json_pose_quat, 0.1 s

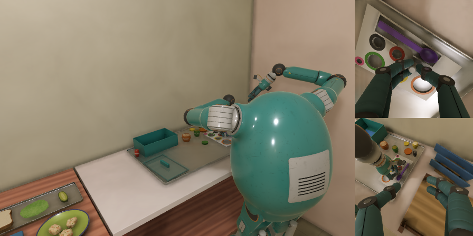R 476 -192 256, 41 49 -77, 76 -65 0, 53, tips 0 -36 145, 12 34 147, -12 35 147. L 468 -13 39, 10 3 -99, -69 -72 -9, 4, tips 0 12 145, 12 -8 146, -12 -11 147. Base. Camera -783 638 689, 90 -24 -35, -28 -96 -6
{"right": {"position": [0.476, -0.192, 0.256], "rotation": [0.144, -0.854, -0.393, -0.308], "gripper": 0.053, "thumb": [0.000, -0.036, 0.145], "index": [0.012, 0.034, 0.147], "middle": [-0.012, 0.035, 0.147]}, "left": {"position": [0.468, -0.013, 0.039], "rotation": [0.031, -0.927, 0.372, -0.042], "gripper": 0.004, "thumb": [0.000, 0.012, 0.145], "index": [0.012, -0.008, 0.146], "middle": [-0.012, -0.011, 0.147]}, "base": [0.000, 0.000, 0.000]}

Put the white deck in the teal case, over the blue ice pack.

{"right": {"position": [0.476, -0.192, 0.255], "rotation": [0.143, -0.854, -0.394, -0.309], "thumb": [0.000, -0.035, 0.145], "index": [0.012, 0.034, 0.146], "middle": [-0.012, 0.034, 0.147]}, "left": {"position": [0.469, -0.013, 0.055], "rotation": [0.043, -0.926, 0.372, -0.052], "gripper": 0.000, "thumb": [0.000, 0.001, 0.140], "index": [0.012, -0.003, 0.143], "middle": [-0.012, 0.000, 0.142]}}
